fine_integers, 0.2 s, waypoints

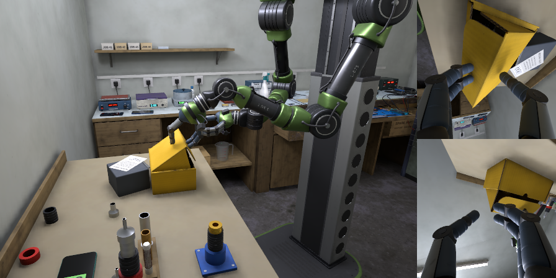R 442 -225 132, 98 -1 -20, -6 95 -32, 24, tips 0 -21 146, 12 20 147, -12 20 146. L 602 -83 148, 22 -35 -91, 96 -8 26, 45, tips 0 32 145, 12 -31 147, -12 -31 147. Base. Camera 980 751 485, -47 -81 -34, -86 50 0
44237,-22478,13244,-2846,17578,-2437,2439,0,-2139,14580,1152,2043,14684,-1151,1977,14646,60225,-8272,14847,20400,17925,-955,4547,0,3199,14513,1152,-3063,14698,-1151,-3053,14662,0,0,0

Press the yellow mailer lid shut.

44197,-22511,13184,-2766,17602,-2462,2448,0,-2147,14576,1152,2105,14678,-1151,1983,14619,60746,-8466,15115,21128,18958,-2057,4397,0,3217,14507,1151,-2852,14674,-1152,-3029,14618,-11,4,-8
